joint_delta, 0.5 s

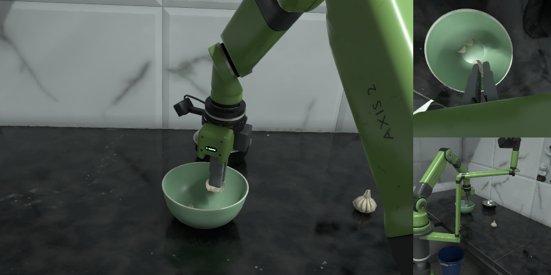R joints 27 39 94 -14 48 -62, 418 -221 923, 9 -7 -99, 38 -92 10, 7. Camera 29 264 1334, 58 -67 -46, -74 -67 5

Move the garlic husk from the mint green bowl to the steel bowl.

R544551355508413491501
